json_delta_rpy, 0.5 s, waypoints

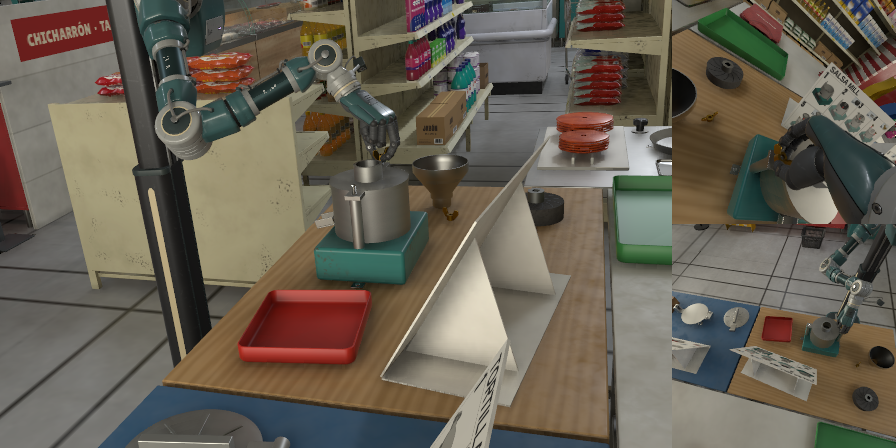R 533 -312 197, -1 1 -100, 91 -41 -1, 9, tips 16 37 123, 23 61 125, 6 60 124, -10 40 63, -21 39 57. Base. Camera 690 -1708 588, -17 92 -36, 98 15 -9

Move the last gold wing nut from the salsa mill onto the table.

{"arm": {"position": {"x": 0.4, "y": -0.7, "z": 3.3}, "grip": 0.00, "thumb": {"thumb_x": 1.5, "thumb_y": 14.8, "thumb_z": -5.8}, "index": {"index_x": -1.6, "index_y": -9.1, "index_z": -2.8}, "middle": {"middle_x": -0.2, "middle_y": -8.0, "middle_z": -3.2}, "ring": {"ring_x": 0.1, "ring_y": 0.6, "ring_z": -5.4}, "little": {"little_x": 0.2, "little_y": 0.8, "little_z": -3.4}}, "base": {"forward": 0.1, "left": -0.2, "turn_left": 0.0}}
